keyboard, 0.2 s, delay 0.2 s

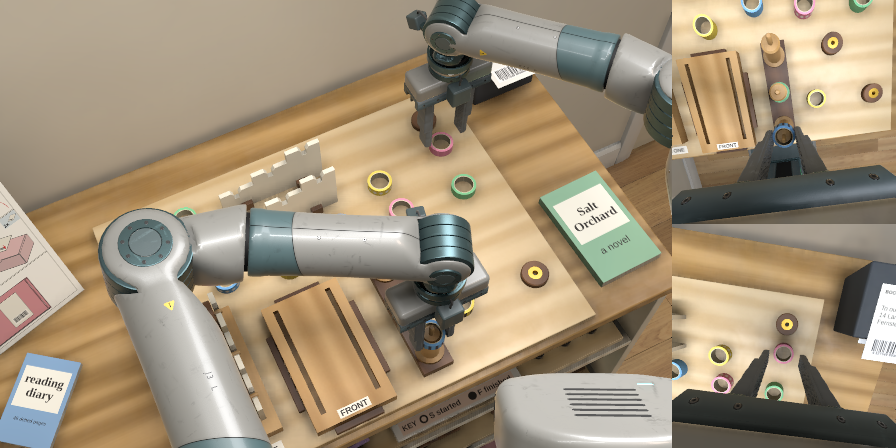R 119 1216 867, 0 100 0, 91 0 42, 54. L 79 1180 487, 0 100 0, 90 0 43, 38. Base. Camera 1279, -4 87 49, 100 5 0

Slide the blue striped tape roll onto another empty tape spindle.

R> a1 f7 L> f10 s1 x3
